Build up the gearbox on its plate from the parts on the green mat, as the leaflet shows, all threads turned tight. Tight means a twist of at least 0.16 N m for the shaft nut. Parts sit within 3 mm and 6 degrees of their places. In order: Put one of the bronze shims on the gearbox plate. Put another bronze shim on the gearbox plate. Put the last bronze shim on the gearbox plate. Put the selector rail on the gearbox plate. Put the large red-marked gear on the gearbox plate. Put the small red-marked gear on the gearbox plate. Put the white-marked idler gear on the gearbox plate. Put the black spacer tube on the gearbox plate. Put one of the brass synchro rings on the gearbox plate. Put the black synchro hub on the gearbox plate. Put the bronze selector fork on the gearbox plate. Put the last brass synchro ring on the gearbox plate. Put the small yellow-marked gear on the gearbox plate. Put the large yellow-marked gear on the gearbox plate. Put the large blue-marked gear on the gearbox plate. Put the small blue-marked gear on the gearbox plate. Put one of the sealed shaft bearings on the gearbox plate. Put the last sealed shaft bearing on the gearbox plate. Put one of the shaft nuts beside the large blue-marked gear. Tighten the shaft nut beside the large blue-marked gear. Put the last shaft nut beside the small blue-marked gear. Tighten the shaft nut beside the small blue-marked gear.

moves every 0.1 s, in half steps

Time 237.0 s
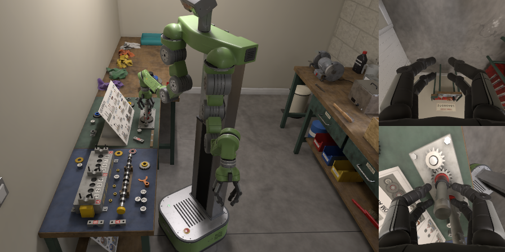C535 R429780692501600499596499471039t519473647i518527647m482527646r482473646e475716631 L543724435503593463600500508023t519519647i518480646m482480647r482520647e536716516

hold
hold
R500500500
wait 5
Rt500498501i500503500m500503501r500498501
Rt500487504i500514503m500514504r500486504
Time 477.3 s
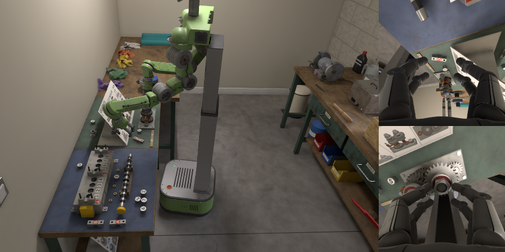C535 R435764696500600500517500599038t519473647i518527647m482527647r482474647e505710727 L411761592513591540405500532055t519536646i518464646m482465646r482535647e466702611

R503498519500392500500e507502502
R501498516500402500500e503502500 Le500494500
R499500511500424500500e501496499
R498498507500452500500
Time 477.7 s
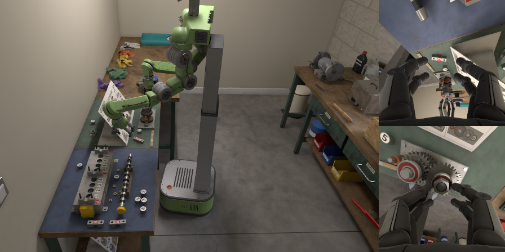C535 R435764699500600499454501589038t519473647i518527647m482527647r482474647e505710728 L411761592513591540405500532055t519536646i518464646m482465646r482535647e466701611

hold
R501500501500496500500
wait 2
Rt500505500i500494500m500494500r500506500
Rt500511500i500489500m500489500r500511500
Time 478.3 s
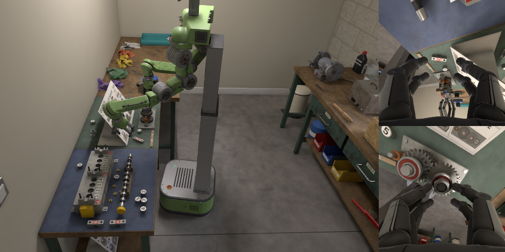C535 R434764699501600500450501587036t519474647i518526647m482526647r482474647e505709728 L411761592513591540405500532055t519536646i518464646m482465646r482535647e466701611

Rt500512500i500488500m500488500r500512500
Rr500508500
Rt500511495i500482493m500486494r500514494
Rt500523488i500465481m500472483r500528483
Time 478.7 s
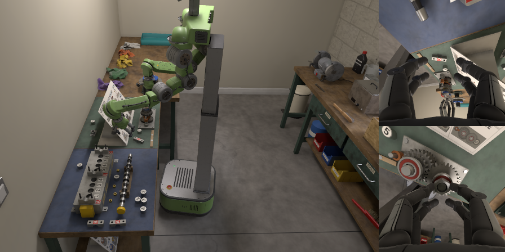C535 R435763699500600499450501587025t519480648i518521648m482513646r482487646e505709728 L411761592513591540405500532055t519536646i518464646m482465646r482535647e466701611

Rt500532481i500454470m500464474r500536474
Ri500456471m500472480r500527480
R503498500501512501500t499534481i500454470m500471481r500529481
R506498497501534501500
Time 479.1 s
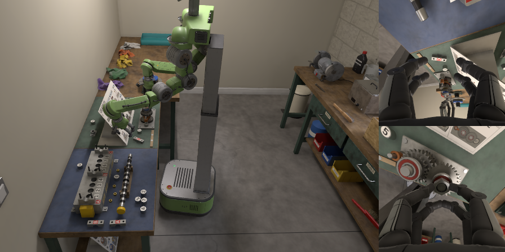C535 R435764699500600500453500588023t519481646i518520647m482505640r482495640e505710728 L411761592513591540405500532055t519536646i518464646m482465646r482535647e466701611

R505498493499560501500
R505498490499588501500
R504498486500604500500
R501498486500608500500
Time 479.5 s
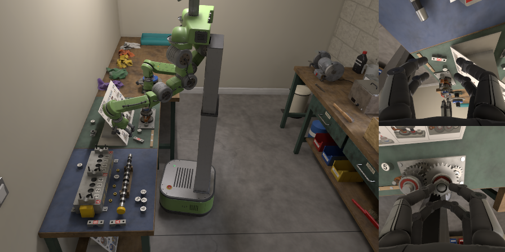C535 R435764696500600500510500599023t518481646i518520647m482505641r482495641e504713727 L411761592513591540405500532055t519536646i518464646m482465646r482535647e466701611

R496498487500610500500
R494498487500610500500
R492498488500610500500
R490498492499610501500
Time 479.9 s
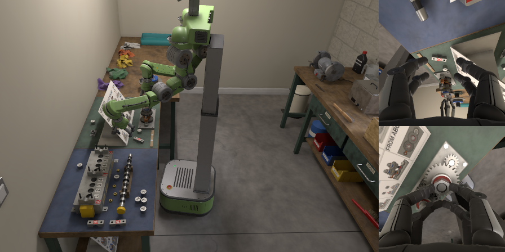C535 R433764693500600500579500561023t518481646i518520647m482505641r482495641e501717726 L411761592513591540405500532055t519536646i518464646m482465646r482535647e466701611

R487498495499610501500
R486498496500608500500
R487498501500608500500
R486498505500610500500
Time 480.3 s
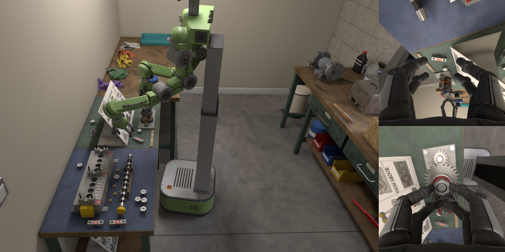C535 R430764692500600500599500484023t518481646i518520647m482505641r482495641e497721724 L411761592513591540405500532055t519536646i518464646m482465646r482535647e466701611

R487498506500610500500
R488498511500608500500
R491498514500608500500e489506497
R492498515500610500500t501533482i499454470m500471480e492504497
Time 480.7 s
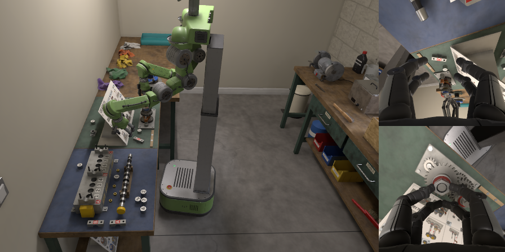C535 R427764694500600500556500417023t518481646i518520647m482505641r482495641e495724723 L411761592513591540405500532055t519536646i518464646m482465646r482535647e466701611

R496498517500608500500i499454470e497500500
R499498517500608500500i499454470e501498501
R502498517500610500500i498454470e506494503 Le500502500
R506498519500610500500i498454470e507498505
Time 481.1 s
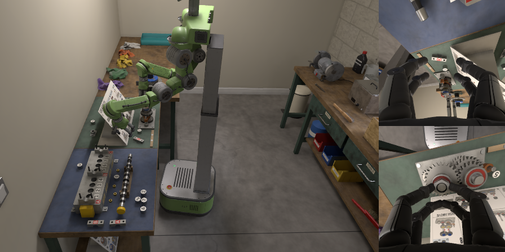C535 R426764697500600500478500402023t519481646i518520647m482505641r482495641e495724724 L411761592513591540405500532055t519536646i518464646m482465646r482535647e466702611

R509498516500608500500i498454470e508500503
R512498513500608500500i498454470e510500505
R514498512500610500500i498454470e513500505
R517498509500610500500i498454470e513500505
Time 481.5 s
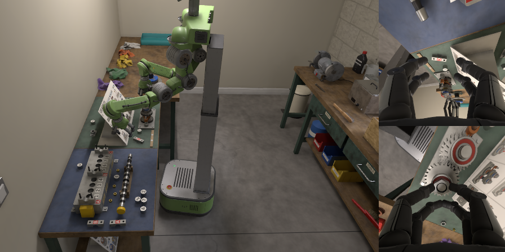C535 R428764700500600500414500449023t519481646i518520647m482505641r482495641e498724725 L411761592513591540405500532055t519536646i518464646m482465646r482535647e466702611

R515498508500596500500i498454470e513500505
R513498505500576500500i498454470e510498505
R508498503500548500500i498454470e506498503
R504498502500522500500i498454470
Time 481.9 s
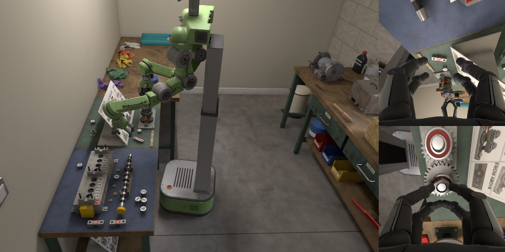C535 R431764701500600500400500503023t519481646i518520647m482505641r482495641e500724725 L411761592513591540405500532055t519536646i518464646m482465646r482535647e466702611

Ri498454470
Ri498454470
Ri498454470
Rt500518493i499474489m500484492r500516492
Rt500501500i500499500m500499500r500501500
Rt500499500i500501500m500501500r500499500
R503498503t500499500i500501500
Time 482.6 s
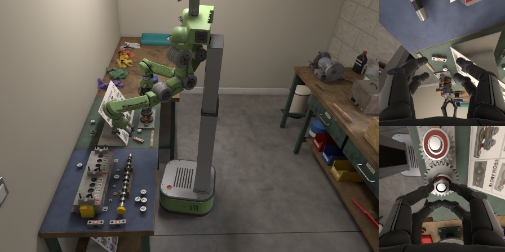C535 R431764701500600500400500505028t519478647i518522647m482507642r482493642e500724725 L411761592513591540405500532055t519536646i518464646m482465646r482535647e466702611

Rt500499499i500501499m500501499r500499499
Rt500498500i500502500m500502500r500498500
Rt500493499i500507499m500513502r500487502
Rt500493500i500506500m500515504r500484504
Rt500497500i500503500m500515504r500485504
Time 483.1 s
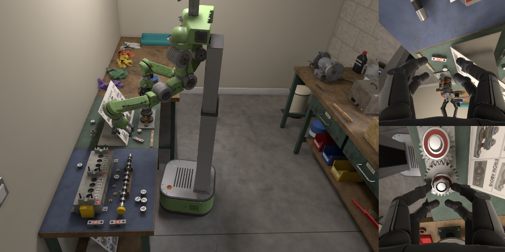C535 R431764701500600500400500505039t519472646i518527646m482516644r482484644e500724725 L411761592513591540405500532055t519536646i518464646m482465646r482535647e466702611

Rt500501500r500490502
R500500500500486500500m500506501r500495501
R496500501500464500500r500497501
R492500500500434500500
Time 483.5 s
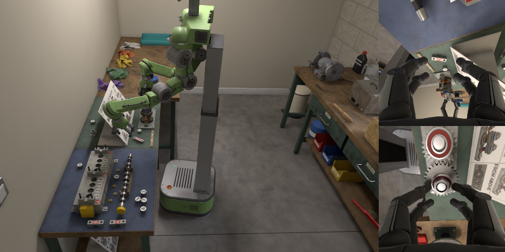C535 R430764701500600500400500493038t519473646i518527647m482526646r482474646e500724725 L411761592513591540405500532055t519536646i518464646m482465646r482535647e466702611

R489498497500406500500
R489498494500390500500
R489500491500386500500
R491500487500384500500
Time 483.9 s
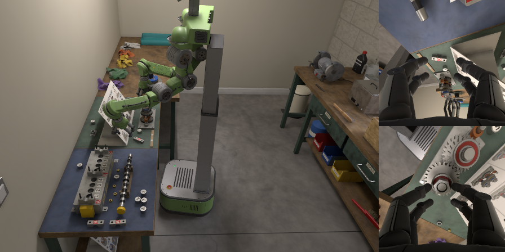C535 R427764700500600501433501426038t519473646i518527647m482527646r482473647e497720724 L411761592513591540405500532055t519536646i518464646m482465646r482535647e466702611

R494498484500384500500
R499498484500384500500
R502500485500384500500
R505500485497384500500
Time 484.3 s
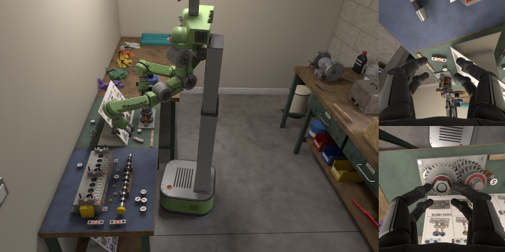C535 R426764696500600501513501401038t519473646i518527647m482527646r482473647e496717724 L411761592513591540405500532055t519536646i518464646m482465646r482535647e466702611

R509498486499384499500
R513498488500384500500
R515500489499384501500
R517500492499384501500
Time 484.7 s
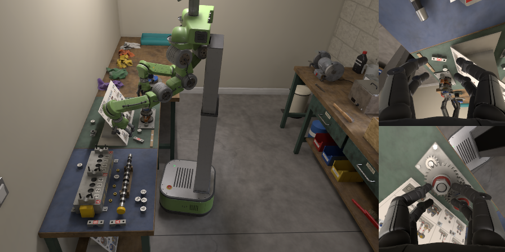C535 R428764693500600500584500446038t519473646i518527647m482527646r482473647e498714724 L411761592513591540405500532055t519536646i518464646m482465646r482535647e466702611

R519498497500384500500
R520498501500384500500
R520498504500384500500
R520500507500384500500
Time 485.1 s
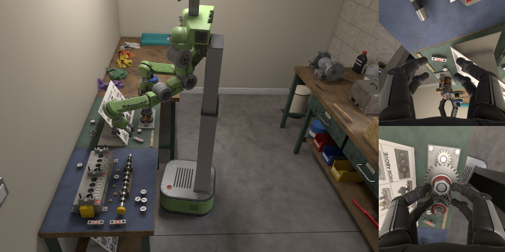C535 R432764692500600500596500529038t519473646i518527647m482527646r482473647e501710726 L411761592513591540405500532055t519536646i518464646m482465646r482535647e466702611

R517500509499384501500e517498509
R515500513499384501500e515506508
R510498518500384500500e513504505
R508498517500384500500e508502503
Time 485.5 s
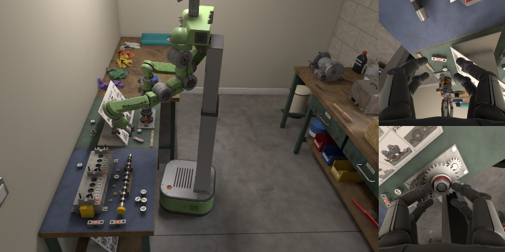C535 R435764695500600500539501592038t519473646i518527647m482527646r482473647e504710727 L411761592513591540405500532055t519536646i518464646m482465646r482535647e466702611

R506500519500384500500e508500503
R502500517500396500500e506500500
R499500514500420500500e501500499
R500500508500448500500
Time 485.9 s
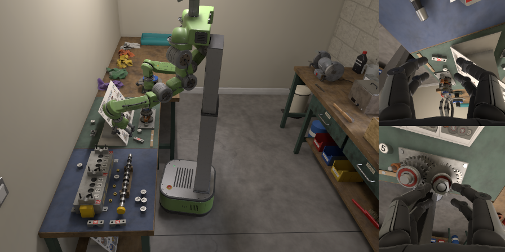C535 R435764698500600499467501594038t519473646i518527647m482527646r482473647e505710728 L411761592513591540405500532055t519536646i518464646m482465646r482535647e466702611

hold
hold
hold
Rt500505500i500494500m500495500r500506500
Rt500510500i500489500m500490500r500511500
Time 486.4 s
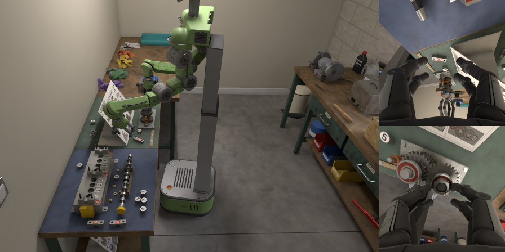C535 R435764698500600499458501591036t519474646i518526647m482526646r482474647e505710728 L411761592513591540405500532055t519536646i518464646m482465646r482535647e466702611

Rt500511500i500488500m500489500r500512500
Rt500511500i500489500m500489500r500511500
Rt500498500i500500499m500496500r500506500
Rm500496500r500504500
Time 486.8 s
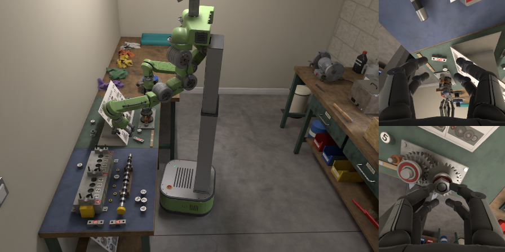C535 R435764698500600499458501591026t519479648i518522649m482514646r482487647e505710728 L411761592513591540405500532055t519536646i518464646m482465646r482535647e466702611

Rt500510496i500485494m500492497r500509496
Rt500525490i500467485m500475487r500526486
Rt500535483i500454473m500463475r500537474
Rt500536480i500452469m500466475r500534474
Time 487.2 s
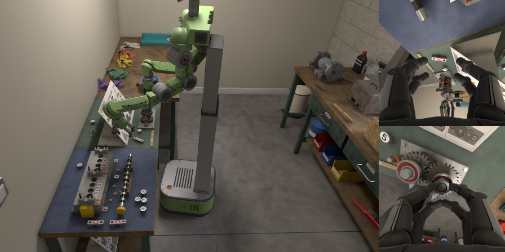C535 R435764698500600499458501591023t519480647i518520647m482506643r482496643e505710728 L411761592513591540405500532055t519536646i518464646m482465646r482535647e466702611

R503498500501512501500i500452469
R503498497501534501500r500532476
R505498493500564500500t500535481
R503498489500594500500
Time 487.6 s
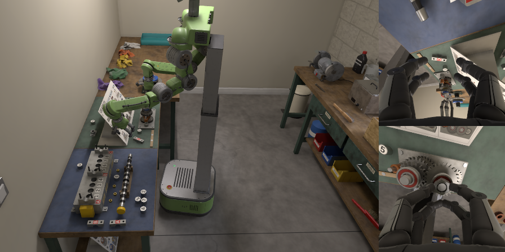C535 R435764697500600500482500598023t519481647i518520647m482506643r482496642e505711728 L411761592513591540405500532055t519536646i518464646m482465646r482535647e466702611

R501498486500612500500
R498498486499616501500
R494498487499616501500
R491498490500616500500
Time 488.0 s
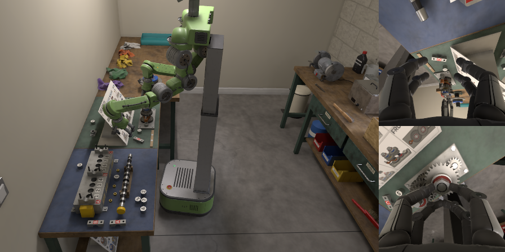C535 R434764694500600499561501579023t519481647i518520647m482506643r482496642e503716727 L411761592513591540405500532055t519536646i518464646m482465646r482535647e466702611

R489498491500616500500
R486498494500616500500
R485498498500618500500
R486498502500618500500
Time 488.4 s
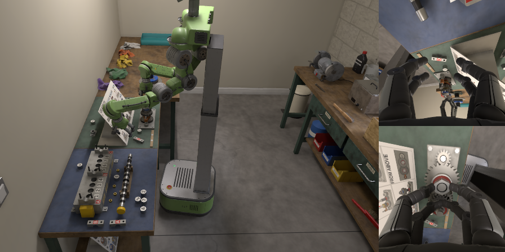C535 R431764692500600500600500504023t519481647i518520647m482506643r482496642e498720725 L411761592513591540405500532055t519536646i518464646m482465646r482535647e466702611

R486498505500616500500
R487498509500616500500
R489498512500616500500
R492498515500616500500e492506497
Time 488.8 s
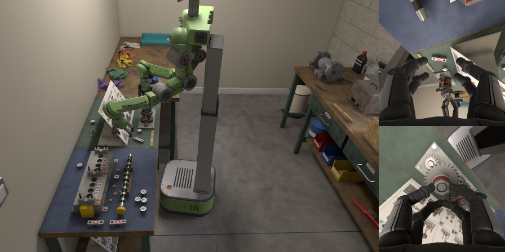C535 R427764694500600500568500427023t519481647i518520647m482506643r482496642e495724723 L411761592513591540405500532055t519536646i518464646m482465646r482535647e466702611

R494498517500616500500e494500500
R498498518500616500500e497498500
R502498520500616500500e501498501
R505498517500616500500e506496503
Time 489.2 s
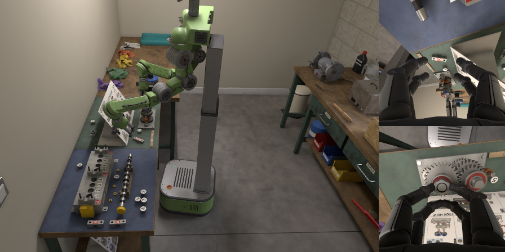C535 R426764697500600500488500401023t519481647i518520647m482506643r482496642e495724724 L411761592513591540405500532055t519536646i518464646m482465646r482535647e466702611

R508498517500616500500e508498503
R512498516500616500500e510500505
R515498513500618500500e513500505
R517498509500616500500e515498505
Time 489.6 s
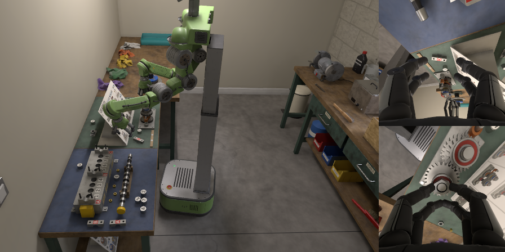C535 R428764700500600500417500445023t519481647i518520647m482506643r482496642e498724725 L411761592513591540405500532055t519536646i518464646m482465646r482535647e466702611

R517498506500604500500e513500505
R514498504500580500500e508502503
R508498503500552500500e504504502
hold
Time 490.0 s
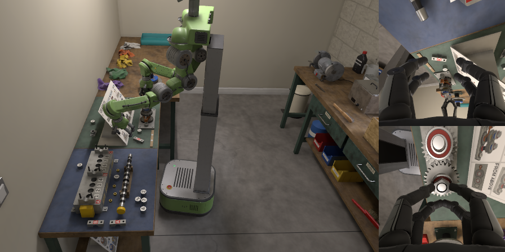C535 R431764701500600500400500502023t519481647i518520647m482506643r482496642e500725725 L411761592513591540405500532055t519536646i518464646m482465646r482535647e466702611

hold
R501498501499500501500
hold
hold
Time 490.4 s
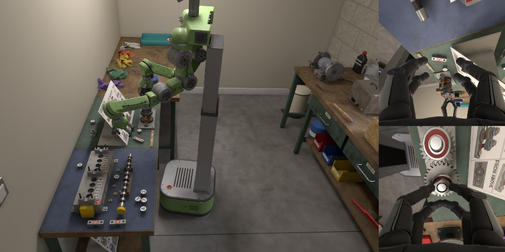C535 R431764701500600500400500504023t519481647i518520647m482506643r482496642e500725725 L411761592513591540405500532055t519536646i518464646m482465646r482535647e466702611

R501498501500500500500
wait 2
Rt500519492i500472488m500482490r500518489
Rt501500500i500499500m500499500r500501500
Rt500499500i500501500m500501500r500499500
Rt500499500i500501500m500501500r500499500
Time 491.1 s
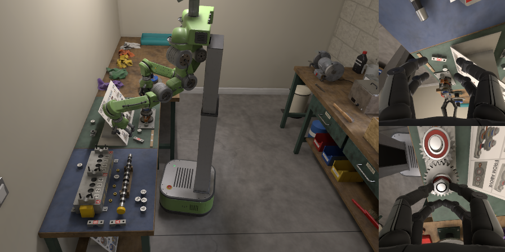C535 R431764701500600500400500504028t519478647i518522647m482508643r482494643e500725725 L411761592513591540405500532055t519536646i518464646m482465646r482535647e466702611

Rt500499499i500502499m500501499r500499499
Rt500499500i500502500m500502500r500498500
Rt500492500i500508500m500513502r500486502
Ri500506500m500515503r500483503
Rt499495500i500503500m500514503r500484503
